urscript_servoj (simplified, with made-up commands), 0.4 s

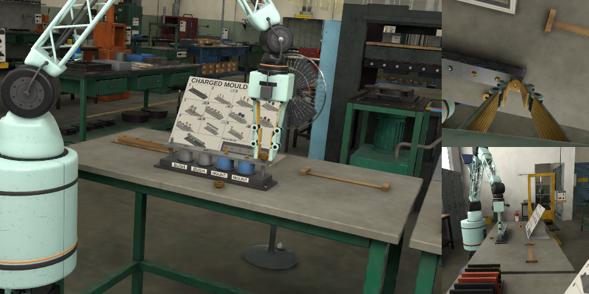R joints 55 30 114 0 36 120, 423 -554 110, 0 0 -100, 10 -99 0, 32. Torso joints 83. Base. Camera -1044 -1097 481, 88 42 -23, 44 -89 8
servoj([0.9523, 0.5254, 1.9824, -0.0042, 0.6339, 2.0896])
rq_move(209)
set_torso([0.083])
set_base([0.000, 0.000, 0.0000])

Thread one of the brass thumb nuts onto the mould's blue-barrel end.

servoj([0.9525, 0.5258, 1.9814, -0.0036, 0.6359, 2.5123])
rq_move(193)
set_base([0.000, 0.000, -0.0001])
